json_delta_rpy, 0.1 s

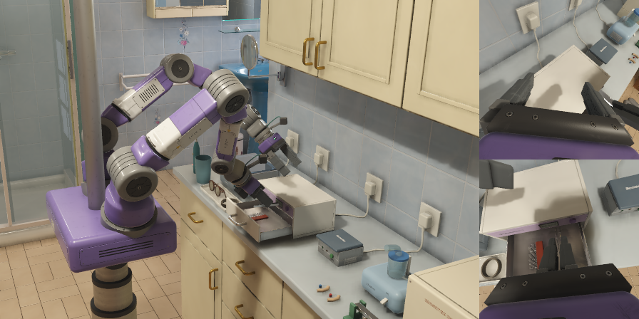R 491 -79 118, 68 0 -73, -1 -100 -1, 10. L 631 9 184, 45 -59 -67, -79 -61 0, 94. Camera -368 -1601 905, 42 84 -35, 90 -44 2

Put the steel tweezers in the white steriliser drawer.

{"right": {"position": {"x": 1.0, "y": -0.7, "z": -5.9}, "rotation": {"roll": -0.5, "pitch": 1.0, "yaw": 0.0}, "grip": 0.09}}
